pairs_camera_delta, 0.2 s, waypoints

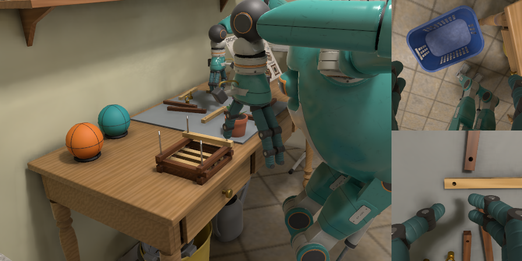R 99 -168 1463, 5 92 38, -51 35 -78, 29, tips 0 -24 145, 12 22 147, -12 22 147. L 106 27 685, 5 92 39, -50 -32 80, 126, tips 0 75 145, 12 -74 147, -12 -74 147. Base. Camera 514, -5 -92 -39

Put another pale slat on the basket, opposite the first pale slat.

R: position x=+25 y=-42 z=+111 rotation rx=-0.2 ry=+1.7 rz=+1.8 grip=-1 thumb thumb_x=+0 thumb_y=-1 thumb_z=+0 index index_x=+0 index_y=+1 index_z=+0 middle middle_x=+0 middle_y=+1 middle_z=+0 | L: position x=+0 y=+0 z=+0 rotation rx=-0.3 ry=+0.5 rz=+0.0 | base forward=+0 left=+0 turn_left=+0.0
